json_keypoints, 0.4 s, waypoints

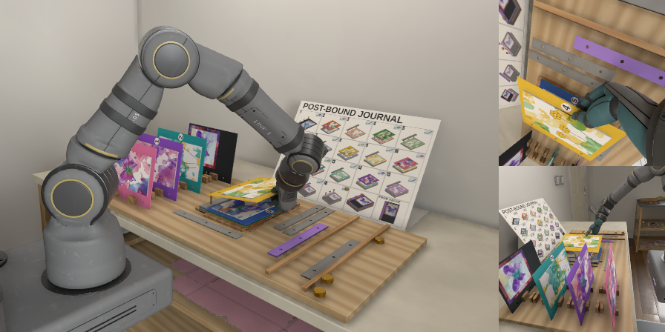R 488 -93 920, 45 87 -20, 0 -22 -98, 0, tips 14 36 103, 18 44 105, 7 44 104. Base. Camera -280 -631 1254, 75 60 -28, 64 -77 5
{"arm": {"points": [433.7, -197.0, 943.7, 487.9, -90.4, 929.7, 487.8, -94.8, 910.2], "thumb": [13.9, 36.0, 103.4], "index": [18.0, 43.7, 104.6], "middle": [7.2, 43.9, 104.2]}, "base": [0.0, 0.0, 0.000]}

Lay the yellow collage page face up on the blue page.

{"arm": {"points": [433.1, -171.7, 939.1, 487.1, -64.9, 925.9, 487.0, -69.2, 906.3], "thumb": [16.5, 66.0, 85.4], "index": [15.6, 23.2, 92.7], "middle": [4.2, 34.0, 98.3]}}
